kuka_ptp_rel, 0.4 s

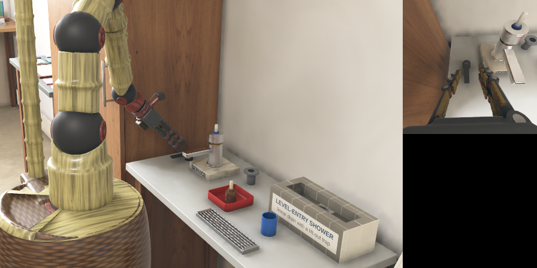R joints -53 10 50 92 -91 34 -44, 516 387 92, 69 -2 -73, -2 -100 1, 48. Torso joints 231. Base. Camera -379 -1190 810, 50 79 -36, 85 -53 3

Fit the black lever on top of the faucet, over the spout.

PTP_REL {A1 -0.89, A2 1.61, A3 0.51, A4 -1.44, A5 -0.23, A6 0.43, A7 1.24}
